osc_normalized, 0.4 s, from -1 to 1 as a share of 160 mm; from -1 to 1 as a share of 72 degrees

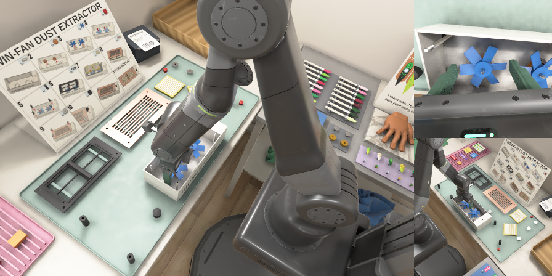R 419 32 42, 0 0 -100, 16 -99 0, 86. Base. Camera 205 380 790, 21 -54 -82, -85 -51 12

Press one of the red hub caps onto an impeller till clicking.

[-0.003, 0.001, 0.127, 0.000, 0.000, 0.000, -0.54, 0.000, 0.000, 0.000]
